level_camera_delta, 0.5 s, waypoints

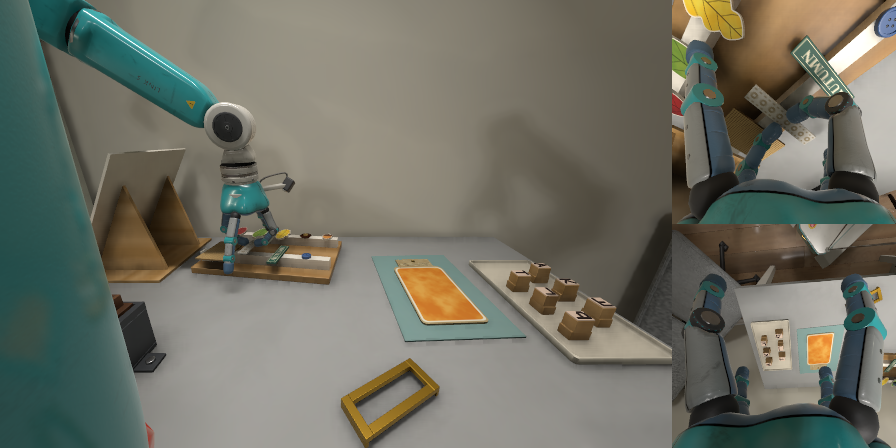R 279 -12 104, 0 100 0, -65 0 76, 126, tips 0 -73 123, 72 0 123, 0 72 123, -72 0 123. L -162 195 437, 1 100 8, 99 0 -16, 11, tips 0 13 110, 82 0 119, 0 -12 110, -81 0 119. Head 49 19. Camera 1046, 0 33 95, 100 0 0

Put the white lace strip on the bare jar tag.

R500501499500500500500 L512489499500497500489t500494497i499500501m500508495r505500502
